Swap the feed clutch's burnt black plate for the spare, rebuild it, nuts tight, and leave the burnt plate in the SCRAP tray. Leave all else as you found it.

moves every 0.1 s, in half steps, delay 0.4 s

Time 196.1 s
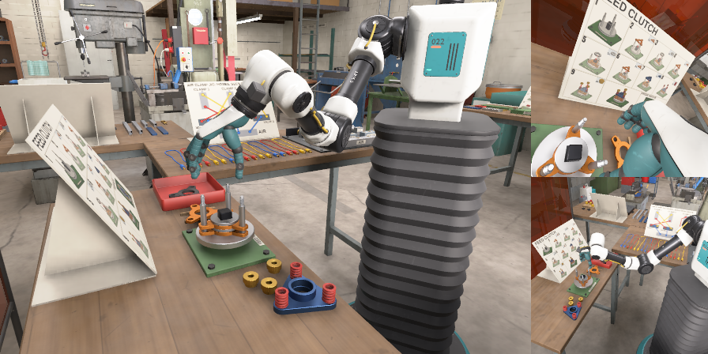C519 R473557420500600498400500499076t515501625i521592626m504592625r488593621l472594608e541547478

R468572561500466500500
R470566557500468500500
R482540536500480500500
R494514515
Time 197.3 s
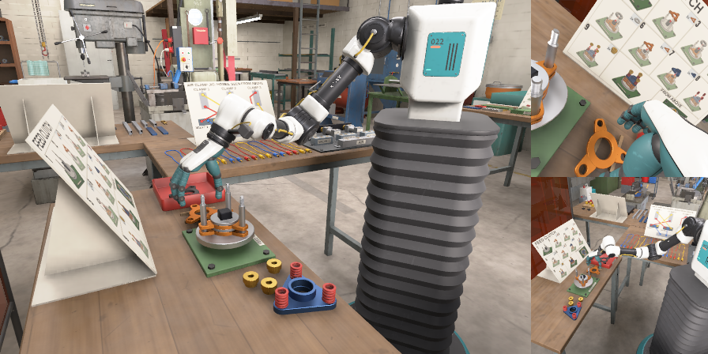C519 R460581443500600500411500454076t515501625i521592626m504592625r488593621l472594608e527551519

hold
R504518501
R503538503
R503544503
R502528501
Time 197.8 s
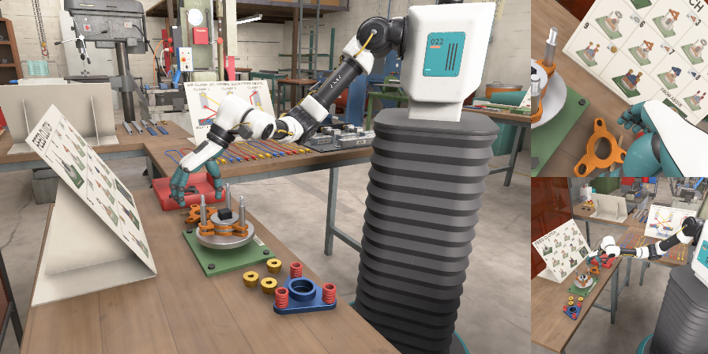C519 R460581443500600500411500455076t515501625i521592626m504592625r488593621l472594608e527551520

R504514500
hold
R502496501
hold
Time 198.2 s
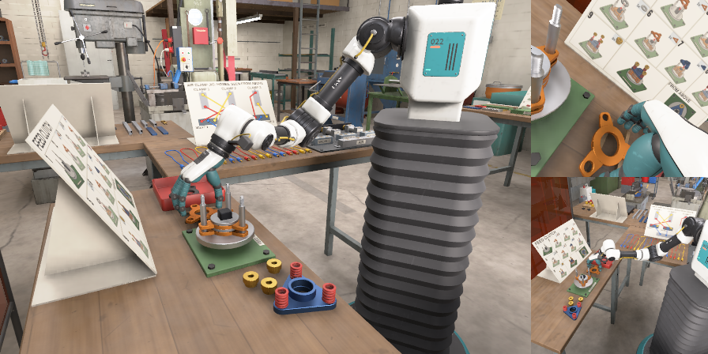C519 R460588444500600500411501455076t515501625i521592626m504592625r488593621l472594608e529552519

hold
hold
R503494499
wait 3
Rt500510500i500490500m500488500r500487500l500489502
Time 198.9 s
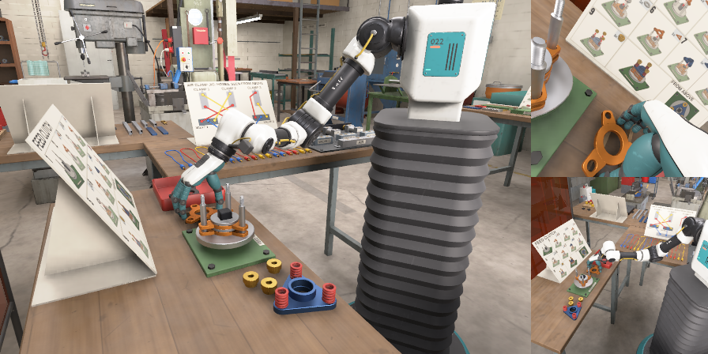C519 R460590444500600500411500455076t515501625i521592626m504592625r488593621l472594608e529553519

hold
Rt500509500i500490500m500488500r500488500l500488501
Rt500509500l500497500
Rt500500499i500500499m500499500r500497500l500497500
Rt500508499i500496499m500499499
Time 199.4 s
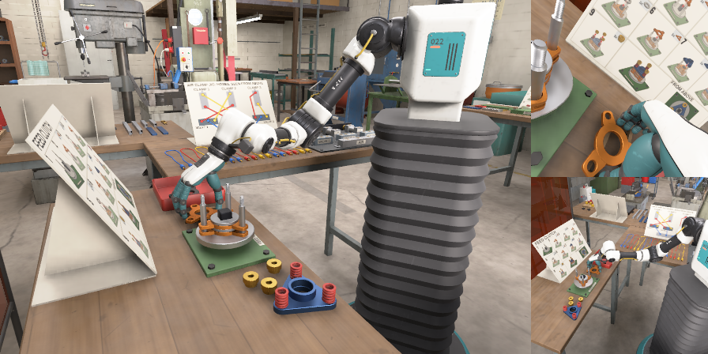C519 R460589444500600500411500455066t515506625i521587626m504586626r488586621l472587609e529553519

Rt501517498i500491499m500496499
Rt501520497i500489499
Rt502522497i500484499m500492499r500499500l500499500
Rt502522496m501490498r500495500l500495500
Ri500483498
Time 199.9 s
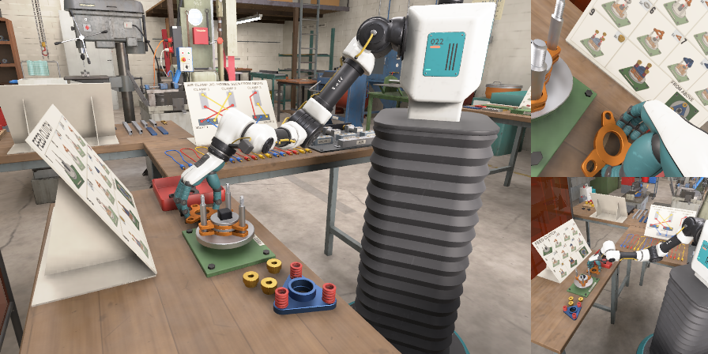C519 R460590444500600500411500455055t515511624i521583625m504579625r488578621l472580610e529553519

Rr500496500
Ri499484498
R502488501
R502474501
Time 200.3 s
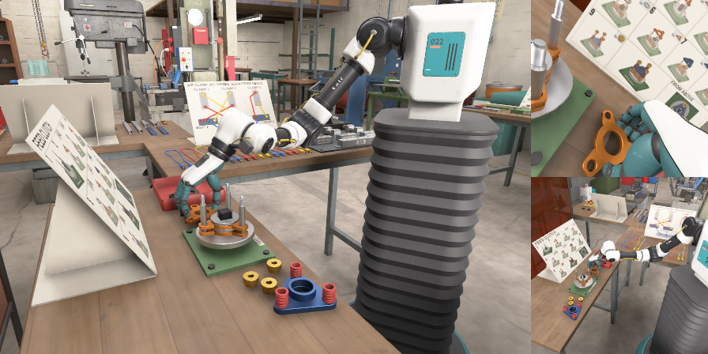C519 R460590444500600500411500455051t515514624i521582626m504577625r488575621l472577610e530553519

R503450497
R509428488499504502500
R515408478499512502500
R522400466500520500500
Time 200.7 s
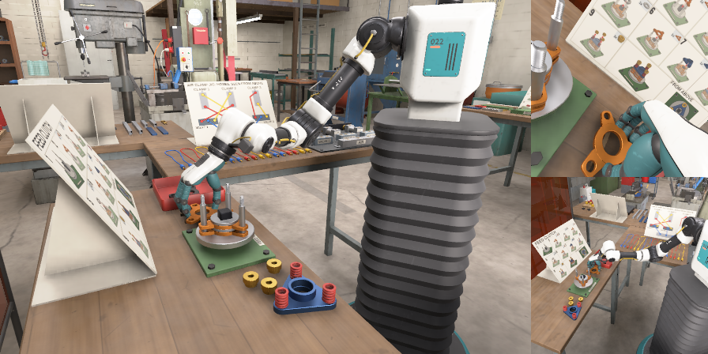C519 R460589444500600500411500455051t515513624i522581626m504577625r488572621l472574610e529553519

R528396455500524500500
R533400448500528500500
R536418441500532500500
R540448434501536498500
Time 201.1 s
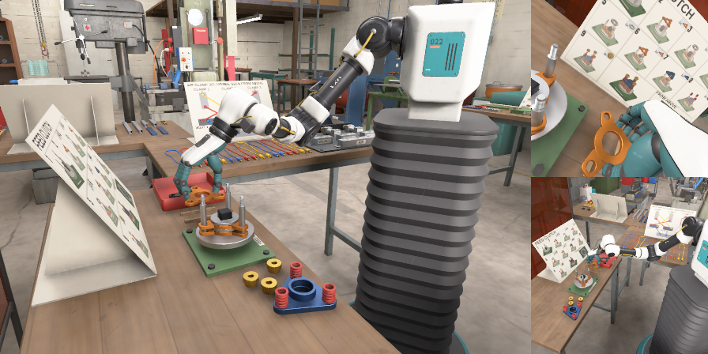C519 R461574441499600500409499460051t515513624i521581626m504577625r488572621l472574610e527551517

R544476431501538498500
R544490431502538501500
R544500431502538501500
R544512429500540500500
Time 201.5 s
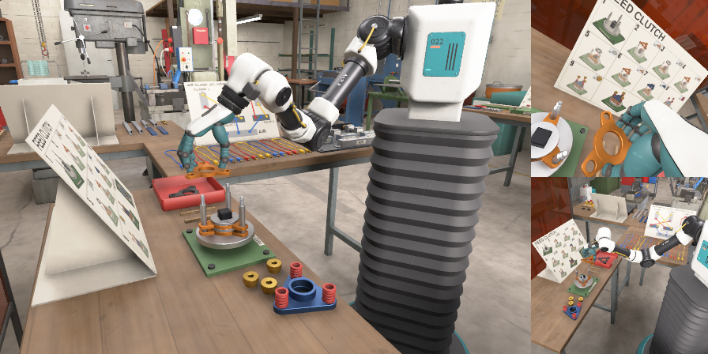C519 R468557430500600499402500480051t515513624i521581626m504577625r488572621l472574610e531550495

R536516445500530500500
R521508474499514502500
Rt503523496
hold
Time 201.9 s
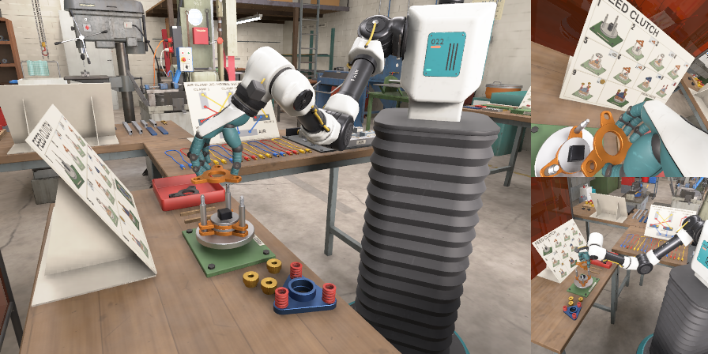C519 R476556415500600500400500507051t515514624i521581626m504577625r488572621l472574610e543545473

hold
hold
R504494500500500500500
R504494500
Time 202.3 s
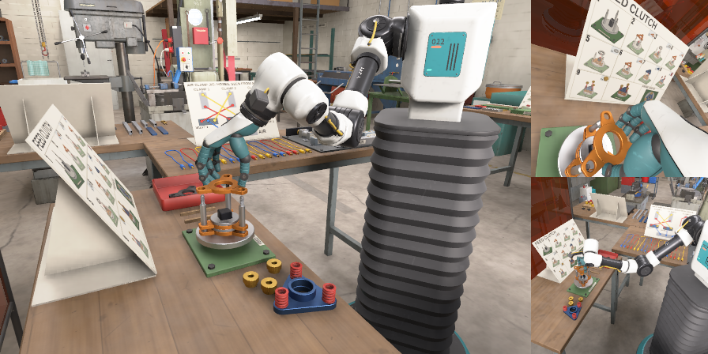C519 R479559410500600500402500517051t516513624i521581626m504577625r488572621l472574610e548541466

hold
R504496501
hold
hold
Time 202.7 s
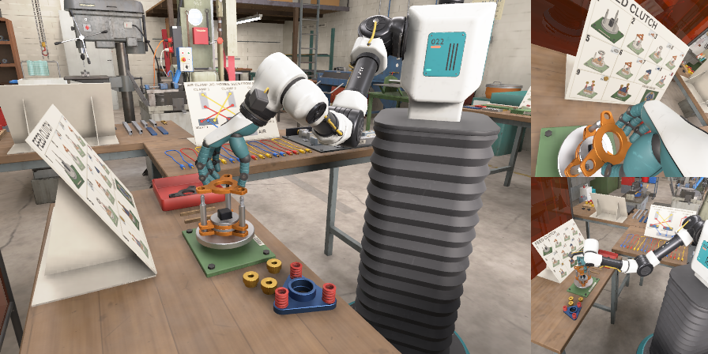C519 R479559410500600500402500517051t517513624i521581626m504577625r488572621l472574610e548541466

R503500503496498500500
R504506506491498501500
R504510506493498502500
R503510503
R502514501
R504520501t500523496
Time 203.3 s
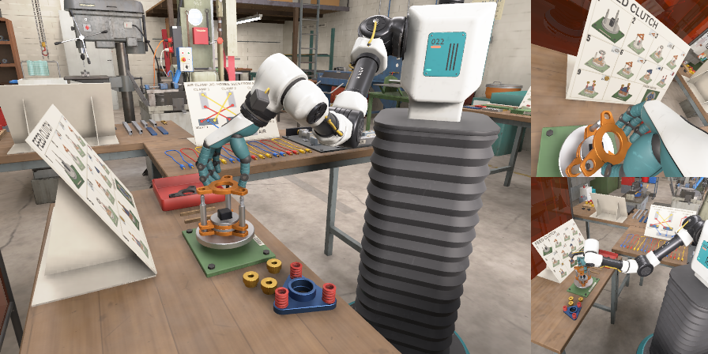C519 R479559410500600498401500517051t517513624i521581626m504577625r488572621l472574610e548542466

R504518501
R504510501
R502506501
R502504501
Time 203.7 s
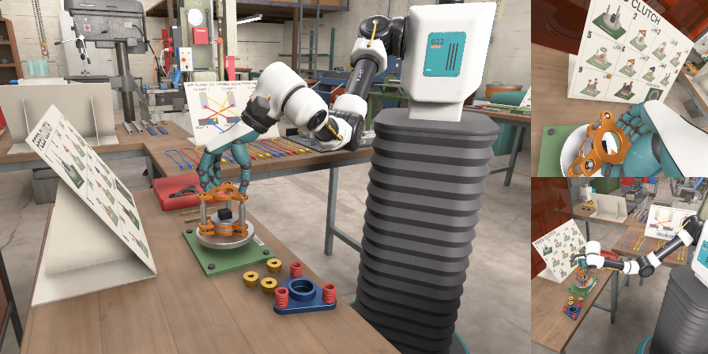C519 R479563410499600496401500516051t517513624i521581626m504577625r488572621l472574610e549544469

R504502501
hold
hold
hold
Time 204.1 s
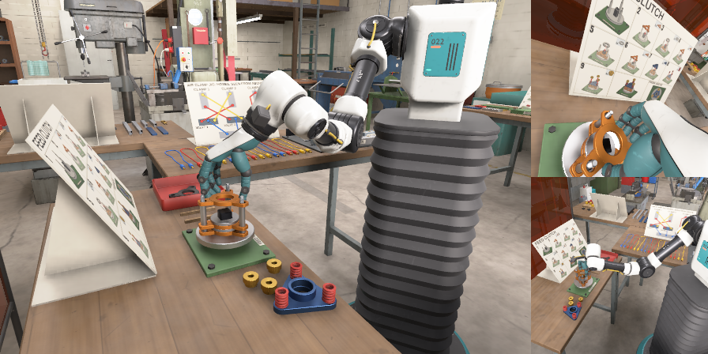C519 R479566410499600496401500516051t516513624i521581626m504577625r488572621l472574610e549546470

R502516501
R502534501
R504538501
R504522501
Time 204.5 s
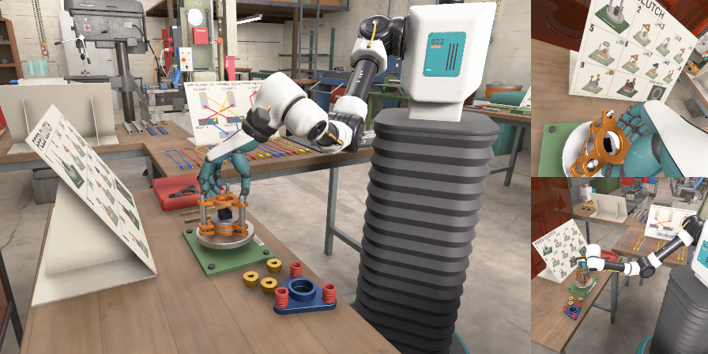C519 R479567410499600496401500516051t516513624i521581625m504577625r488572621l472574610e549546470

R504508501
R504500501
hold
hold
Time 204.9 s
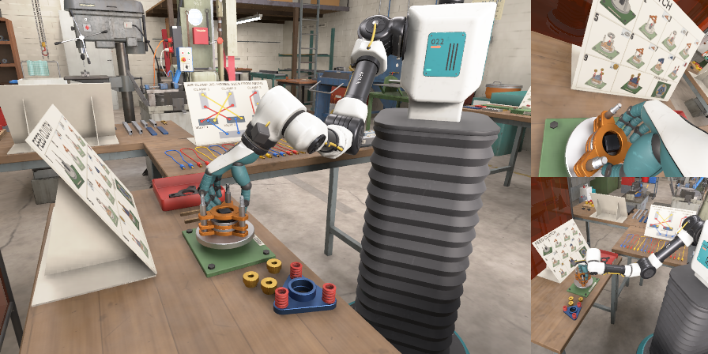C519 R479574410500600496401500516051t516513624i521581626m504577625r488572621l472574610e550547471

Rt500512499i499492499m500496499
Rt500499500i500499500m500499500
Rt500498500i500502500m500502500r500502500l500502500
Rt500496500i500504500m500504500r500505500l500505500
Rt500490500i500510500m500512500r500516500l500513500
Rt499489500i500512500m500514500r500517500l500516498
R502498501t499492500i500506500m500510500r500514500l500513498
Rt499497500i500500499l501506498
